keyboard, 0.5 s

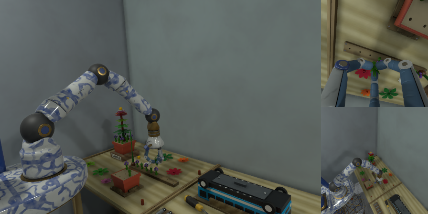R -52 500 1119, 1 100 0, -58 0 82, 7, tips 0 -12 132, 10 6 132, -10 6 132. Base. Camera 599, -1 18 98, 100 6 0

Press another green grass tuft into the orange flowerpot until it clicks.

> a89 r20 s22 x7 thumb 0 1 0 index -1 -1 -1 middle 1 -1 0
